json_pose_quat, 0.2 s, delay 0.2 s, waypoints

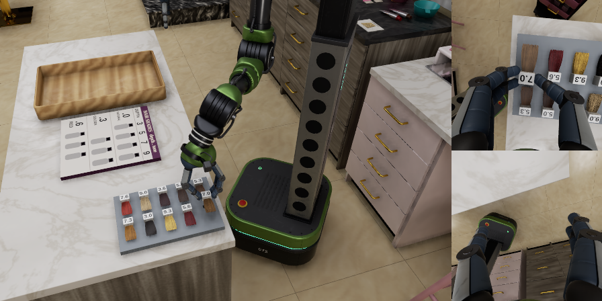R 663 -178 97, 2 1 -100, 47 -88 0, 126, tips 0 -75 146, 12 74 147, -12 74 147. L 62 703 66, -23 19 -95, 77 64 -6, 21, tips 0 19 144, 12 -19 146, -12 -19 146. Base. Camera -258 1334 845, 29 -69 -67, -92 -38 0
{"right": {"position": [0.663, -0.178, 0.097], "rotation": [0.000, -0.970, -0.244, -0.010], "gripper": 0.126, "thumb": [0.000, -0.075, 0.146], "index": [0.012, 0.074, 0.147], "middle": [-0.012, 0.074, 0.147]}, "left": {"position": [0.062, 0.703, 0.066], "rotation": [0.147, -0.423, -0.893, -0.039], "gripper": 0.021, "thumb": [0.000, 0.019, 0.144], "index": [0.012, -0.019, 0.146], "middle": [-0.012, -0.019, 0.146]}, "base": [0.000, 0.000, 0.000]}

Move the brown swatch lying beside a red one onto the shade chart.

{"right": {"rotation": [0.001, -0.970, -0.244, -0.011]}, "left": {"position": [0.074, 0.703, 0.083], "gripper": 0.006, "thumb": [0.000, 0.009, 0.140], "index": [0.012, -0.011, 0.143], "middle": [-0.012, -0.011, 0.143]}}
